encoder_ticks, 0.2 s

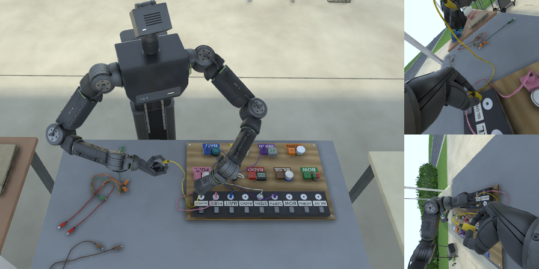R joints 10 49 -33 124 92 -37 86, 389 -38 236, -18 97 16, 67 24 -71, 3, tips 15 27 90, 15 47 92, 6 38 53, -8 36 47, -19 35 43. L joints 57 36 -72 86 97 -64 -55, 488 78 105, -6 -1 -100, 7 100 -1, 2, tips 12 -29 105, 13 -48 105, 6 -38 53, -9 -35 47, -18 -35 43. Torso joints 812. Base. Camera 1162 -169 1436, -57 21 -79, 31 95 3
2162,2604,1668,3464,3096,1622,3022,3,15,27,90,15,47,92,6,38,53,-8,36,47,-19,35,43,2697,2456,1227,3021,3148,1323,1420,2,12,-29,105,13,-48,105,6,-38,53,-9,-35,47,-18,-35,43,812,0,0,2048

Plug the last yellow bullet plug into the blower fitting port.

2170,2595,1663,3460,3105,1616,3019,1,16,31,89,16,43,90,6,38,53,-8,35,48,-18,35,43,2692,2454,1225,3018,3141,1329,1414,0,14,-43,100,15,-35,101,6,-38,53,-9,-35,47,-18,-35,43,812,0,0,2048
